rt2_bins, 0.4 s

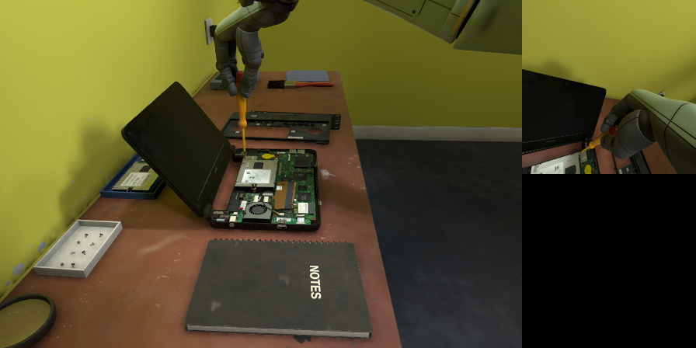R 369 507 170, 7 4 -100, 64 76 8, 3, tips 19 46 148, 30 67 150, 7 69 150, -14 52 67. Camera -289 379 359, 86 13 -49, 13 -99 -4

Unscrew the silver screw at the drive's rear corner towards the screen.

0 128 129 128 128 128 35 255 128 128 128 128 128 128 128 128 128 128 128 128
